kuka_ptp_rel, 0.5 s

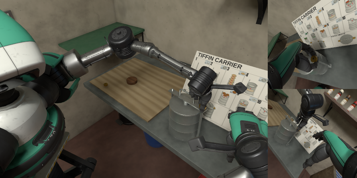R joints 84 7 -36 48 87 -75 -50, 651 37 278, 8 38 -92, 20 90 39, 96, tips 15 -12 123, 21 106 124, 4 106 125, -13 107 122, -28 104 102. L joints 117 27 -112 73 77 -102 119, 609 237 205, 1 3 -100, -19 -98 -3, 26, tips 15 -27 124, 24 -68 125, 6 -68 125, -10 -40 65, -21 -39 58. Torso joints 235. Base. Camera 483 -313 706, -19 78 -60, 98 16 -10

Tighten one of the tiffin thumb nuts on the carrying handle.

R: PTP_REL {A1 -0.05, A2 0.07, A3 0.03, A4 0.09, A5 0.02, A6 -0.02, A7 0.01}
L: PTP_REL {A1 -2.90, A2 -5.90, A3 1.05, A4 -11.83, A5 3.40, A6 -6.51, A7 7.72}
L: GRIP(4.1)
L: SET_thumb({thumb_x 2.7, thumb_y -21.1, thumb_z -7.8})
L: SET_index({index_x -2.0, index_y 10.4, index_z -3.7})
L: SET_middle({middle_x -1.3, middle_y 10.1, middle_z -4.8})
L: SET_ring({ring_x 0.1, ring_y -0.4, ring_z -2.8})
L: SET_little({little_x -0.3, little_y 0.0, little_z -3.0})
